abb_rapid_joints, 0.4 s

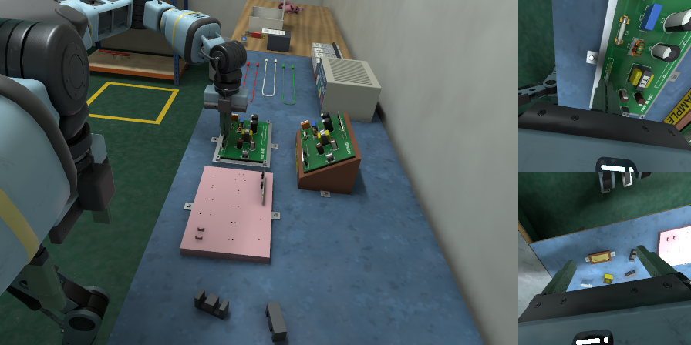R joints 125 47 -69 137 -67 103 -86, 317 -181 221, 0 0 -100, 0 100 0, 110. L joints 124 83 -107 115 -94 79 122, 407 439 35, 0 -1 -100, 100 -1 0, 1. Torso joints 393. Base. Camera 499 -446 545, 2 81 -59, 99 5 9
T_ROB_R: MoveAbsJ [125.2,47.5,-69.3,137.5,-67.0,103.4,-86.3], vmax, fine, tool0;
T_ROB_R: g_MoveTo 110.0;
T_ROB_L: MoveAbsJ [123.7,82.7,-107.5,115.3,-94.1,78.8,122.2], vmax, fine, tool0;
T_ROB_L: g_MoveTo 0.8;
Set_torso [393.3];
Set_base [0.0,0.0,0.0];

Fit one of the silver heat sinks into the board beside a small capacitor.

T_ROB_L: MoveAbsJ [122.7,82.4,-107.9,115.0,-94.8,77.6,122.4], vmax, fine, tool0;
T_ROB_L: g_MoveTo 0.0;
Set_base [-0.1,0.2,0.0];
